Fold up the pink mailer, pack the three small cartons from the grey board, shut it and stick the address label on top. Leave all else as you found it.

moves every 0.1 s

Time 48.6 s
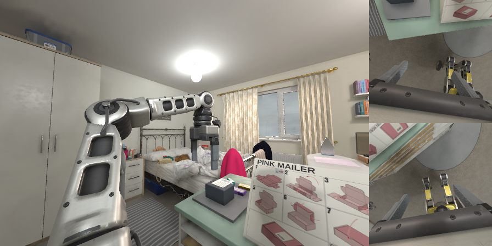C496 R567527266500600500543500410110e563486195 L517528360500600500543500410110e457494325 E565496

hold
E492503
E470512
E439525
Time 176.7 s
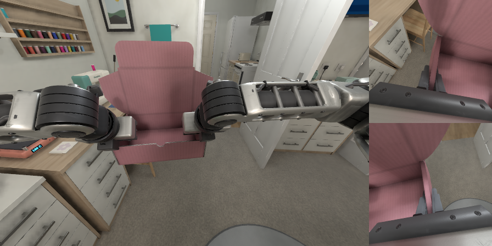C532 R511562335490574566599500514009e588524306 L455562327491575566599500514009e391525273 E492532

B504500498
B504500494
B509500488
B515500481
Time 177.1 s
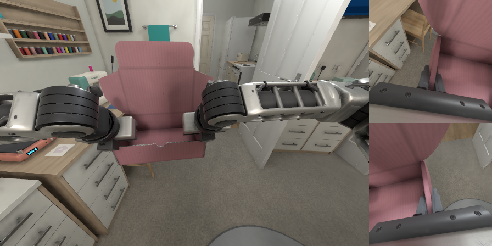C532 R511561335490574567599500514009e588524306 L455562327491575566599500514009e391525273 E492532

B520499474
R501501500 B525499468
L501499501 B530499462
B534499457
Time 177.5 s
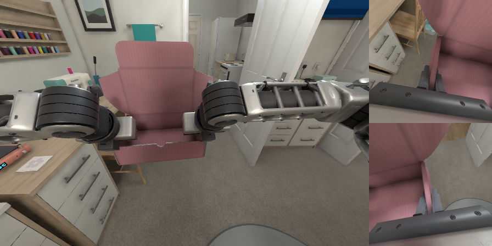C532 R511561335490574567599500514009e588524306 L456562327491575566599500514009e391525273 E492532

B538499451
B541498446
B545497441
R501501500 L501500502 B549497437
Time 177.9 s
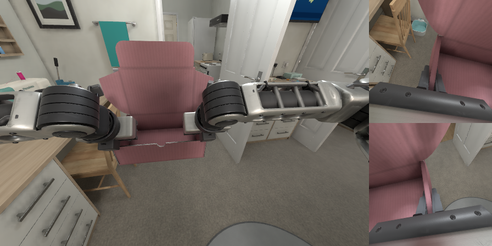C532 R511562335490574567599500514009e588524306 L456562327491575566599500514009e391524273 E492532

B552497432
L500500501 B555497428
B557496425
R501500499 B560495422
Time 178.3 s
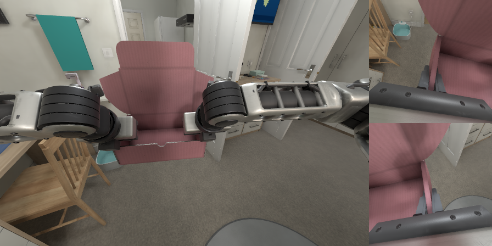C532 R511562336490574567599500514009e589524306 L456562327491575566599500514009e391525273 E492532

L501499501501500500500 B562495420
B563495418
B564495416
B565495414
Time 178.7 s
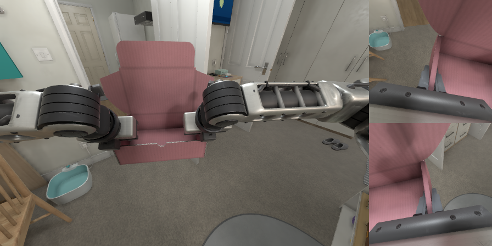C532 R512562335491574567599500514009e589524306 L456562327491575566599500514009e391525273 E492532

B566495414
B566495414
B566495414
B565495415
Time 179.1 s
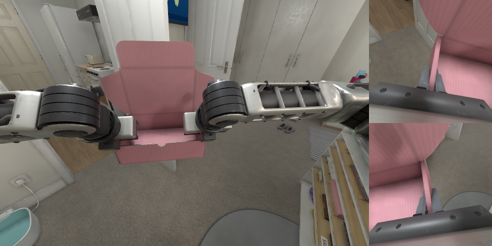C532 R512562335491574567599500514009e589524306 L456562327491575566599500514009e391524273 E492532

B564495416
B563495418
B561495420
B559496423
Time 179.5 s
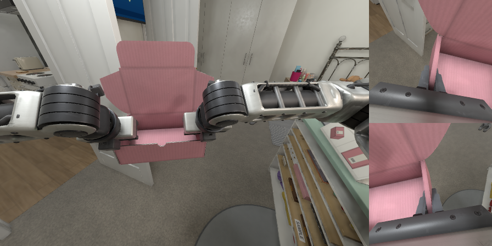C532 R512562335491574566599500514009e589524306 L456562327491575566599500514009e391524273 E492532

L500499500 B557496426
B554497429
B551497433
B548497438
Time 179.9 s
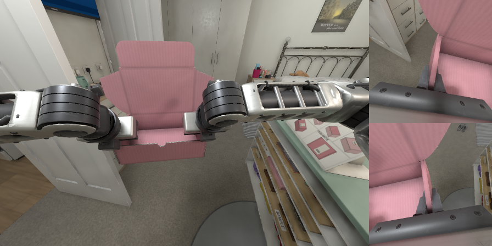C532 R511562335491574566599500514009e588524306 L456562327491575566599500514009e391524273 E492532

B544498443
B540498448
R499500499 L499499499 B536499453
B532499458
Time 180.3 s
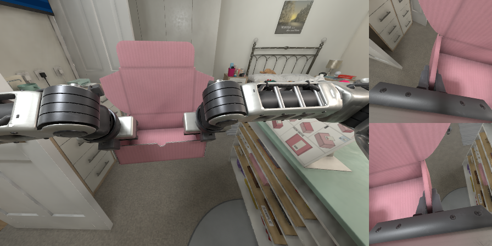C532 R511562335490574566599500514009e588524306 L456562327491575566599500514009e391525273 E492532

B528499463
B523499470
L500499500 B518500476
B513500483
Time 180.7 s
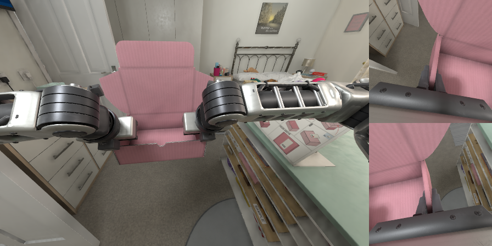C532 R511562335490574566599501514009e588524306 L456562327490575566599500514009e391524273 E492532

R499500499 L499499499 B509500489
hold
B502500499
B505500500
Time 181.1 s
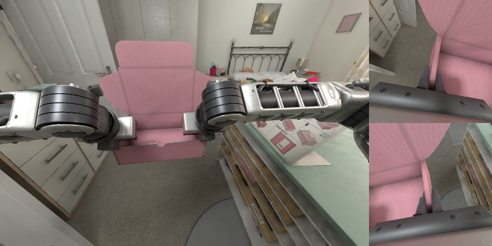C532 R511562335490574567599500514009e588524306 L455562327490575566599500514009e391525273 E492532

B510500500
B515500500
B519500500
B523500500
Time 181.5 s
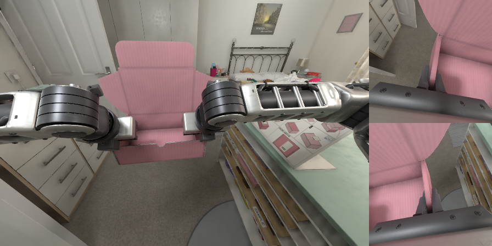C532 R511562335490574567599500514009e588524306 L455562327490575566599500514009e391525273 E492532

L500500501 B527500500
B531500500
B535500500
B538500500
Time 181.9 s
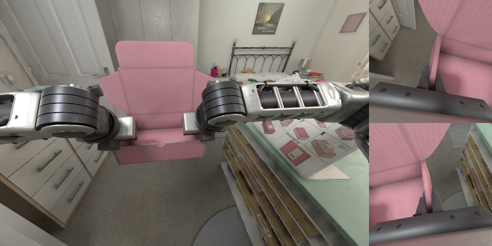C532 R511562335490574567599500514009e588524306 L455562327490575566599500514009e391525273 E492532

B542500500
B546500500
B549500500
B552500500
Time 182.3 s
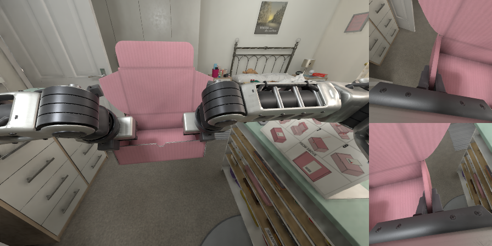C532 R511562335490574567599500514009e588524306 L455562327491575566599500514009e391525273 E492532

B555500500
B558500500
B561500500
B564500500
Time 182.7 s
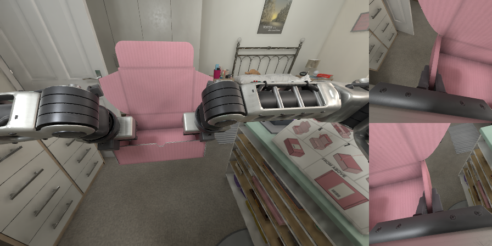C532 R511562335490574567599500514009e588524306 L455562327491575566599500514009e391525273 E492532

B566500501
B568500501
B570500500
B571500500
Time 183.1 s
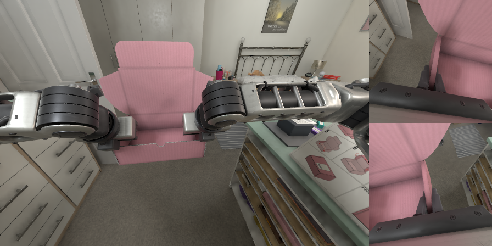C532 R511562335490574567599500514009e588524306 L455562327491575566599500514009e391525273 E492532

B573500500
B574500500
B575500500
B576500500
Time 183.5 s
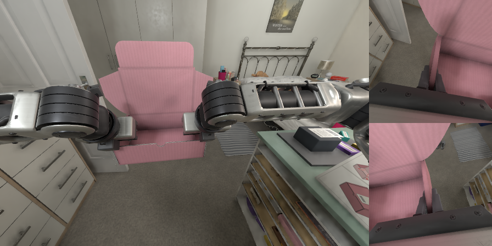C532 R511562335490574566599500514009e588524306 L455562327491575566599500514009e391525273 E492532

B576500500
B576500500
B577500501
B577500501
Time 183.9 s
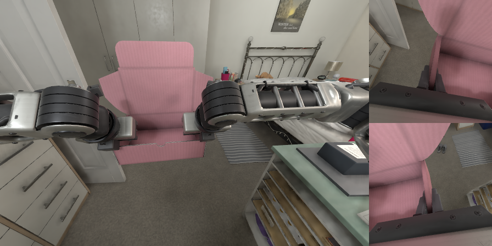C532 R511562335490574567599500514009e588524306 L455562327491575566599500514009e391525273 E492532

B576500500
B575500500
B574500500
B572500500
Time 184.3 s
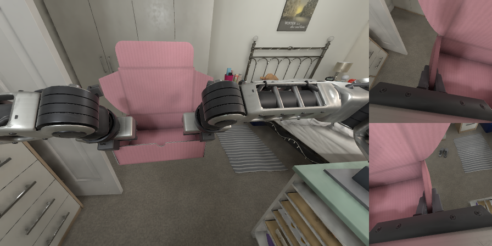C532 R511562335490574566599500514009e588524306 L455562327491575566599500514009e391525273 E492532

B571500500
B570500500
B568500500
B566500500
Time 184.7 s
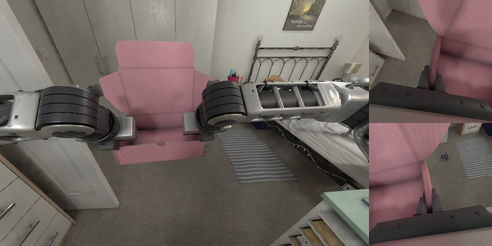C532 R511562335490574566599500514009e588524306 L455562327491575566599500514009e391525273 E492532

B563500501
B561500501
B558500500
B555500500
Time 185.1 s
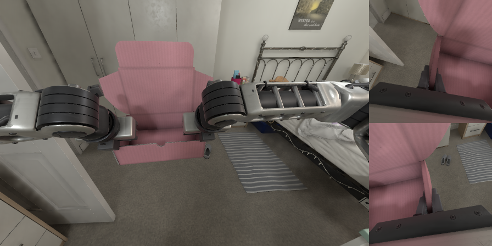C532 R511562335490574566599500514009e588524306 L455562327491575566599500514009e391525273 E492532

B552500500
B549500500
B545500500
B542500500
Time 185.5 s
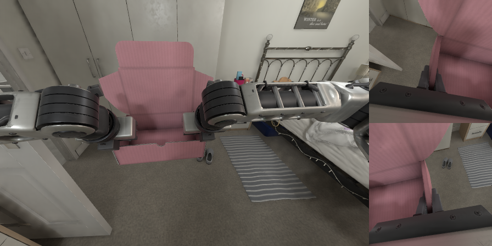C532 R511562335490574566599500514009e588524306 L455562327491575566599500514009e391525273 E492532

B538500500
B534500500
B530500500
B527500500
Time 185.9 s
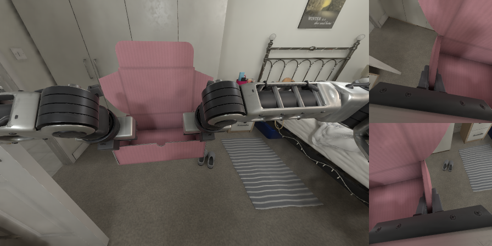C532 R511562335490574566599500514009e588524306 L455562327491575566599500514009e391525273 E492532

B523500500
B518500500
L500499500502499499500 B513500500
B509500500
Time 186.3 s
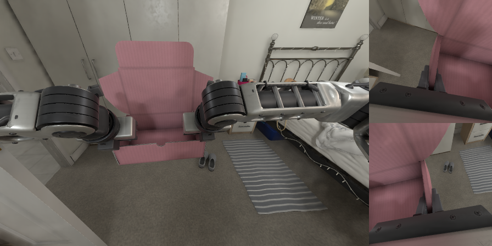C532 R511562335490574567599500514009e588524306 L455562327491575566599500514009e391525273 E492532

B505500500
B503500499
B505500495
B509500488
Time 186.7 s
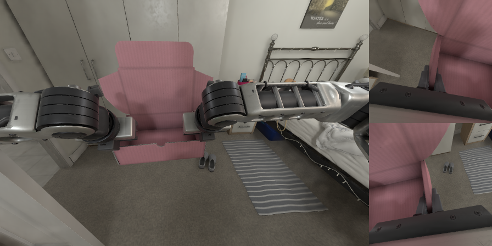C532 R511561336490574567599500514009e588524306 L455562327491574566599500514009e391525273 E492532

B515500481
B520500474
B526499467
R501501500 B530499461
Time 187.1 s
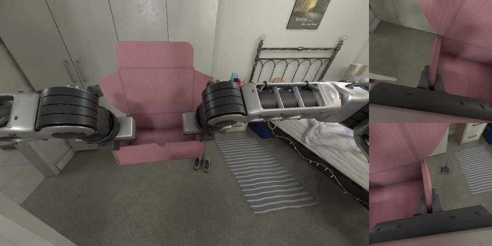C532 R511561336490574567599500514009e588524306 L456562327491574566599500514009e391525273 E492532

L501499501501500500500 B535499455
B539498449
B543498444
R501501500 B547497439
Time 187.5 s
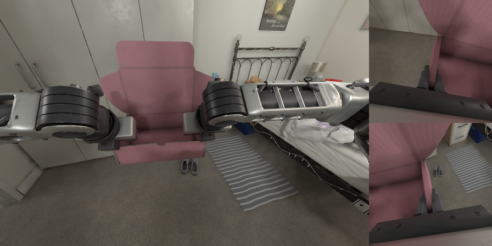C532 R511562335490574567599501514009e588524306 L456562327491574566599500514009e391525273 E492532

L500500501 B551497434
R501501500 B554496430
B556496426
L501499501 B559496423
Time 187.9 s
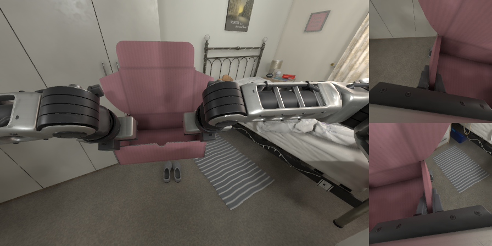C532 R511562335490574567599500514009e588524306 L456562327491575566599500514009e391525273 E492532

B561496420
B563495418
B564495416
R501500499 B565495415
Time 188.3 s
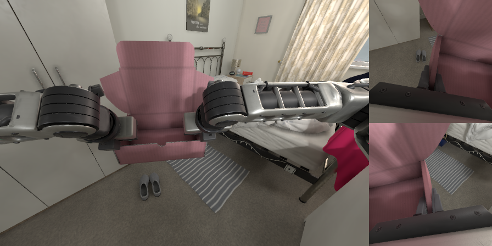C532 R511562335490574567599500514009e589524306 L456562327491575566599500513009e391525273 E492532

B566495414
B566495415
B565495415
B564495416
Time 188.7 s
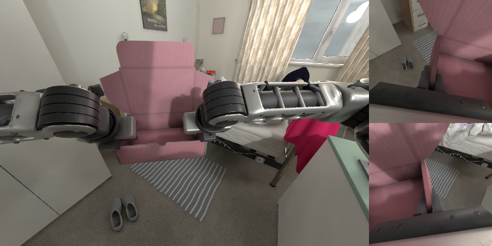C532 R512562335491574567599500514009e589524306 L456562327491575566599500513009e391525273 E492532

B563495418
B561495420
L500499500501499501500 B559496423
B556496426
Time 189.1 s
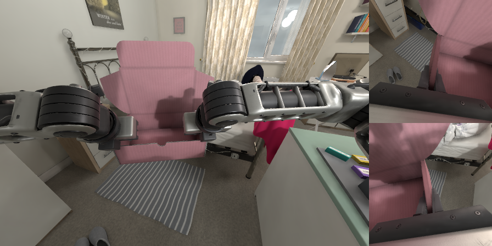C532 R511562335490574567599500514009e589524306 L456562327491575566599501514009e391525273 E492532

B554497430
B551497434
B547497438
B543498443
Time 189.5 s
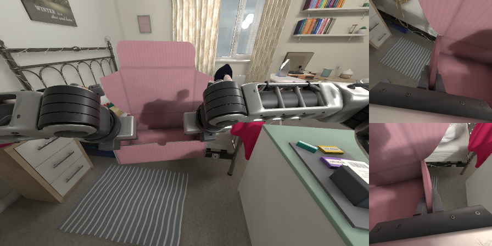C532 R512562335490574566599501514009e589524305 L456562327490575566599501514009e391524273 E492532

R500500499 B539498449
R499500499 L499500500 B535499455
L499500500 B530499461
B525499468
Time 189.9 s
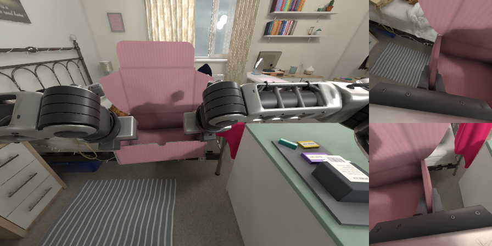C532 R511562335490574566599500514009e588524306 L456562327490575566599501514009e391525273 E492532

B520499474
B515500480
R499500499 L499499500 B509500487
L498499499 B504500495
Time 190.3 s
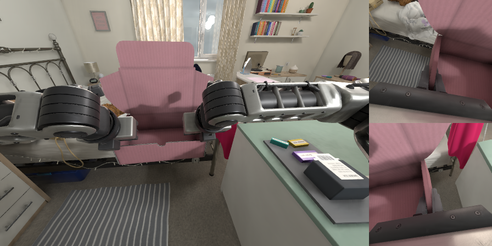C532 R511562335490574566599500514009e588524306 L456562327490575566599501514009e391525273 E492532

B506500499
B517500500
B531500500
B544500500
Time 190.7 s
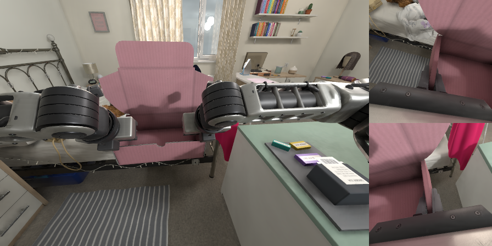C532 R511561335490574567599501514009e588524306 L455561327490574566599501514009e391525274 E492532

B553500499
B559500499
B562500500
B561500500
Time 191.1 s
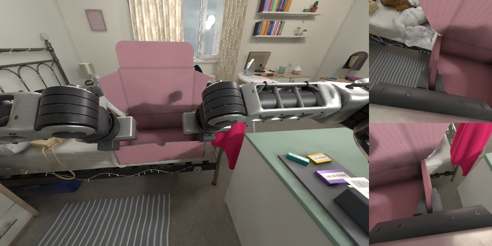C532 R511562335490574567599501514009e588524306 L455562327490575566599501514009e391525273 E492532

B557500500
L500499500 B549500500
B538500500
B525500499
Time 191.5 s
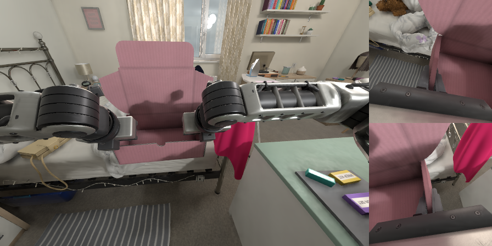C532 R511562335490574566599501514009e588524305 L455562327490575566599501514009e391525273 E492532

B512500500
hold
hold
hold
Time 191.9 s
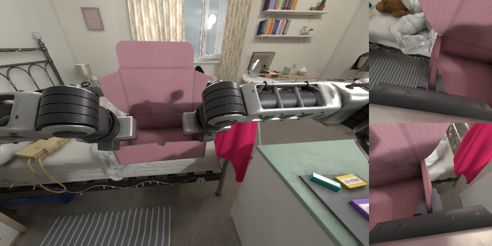C532 R511562335490574567599501514009e588524306 L455562327490575566599501514009e391525273 E492532

hold
hold
hold
R500500500500500500500 L500500500500500501500
B505500500
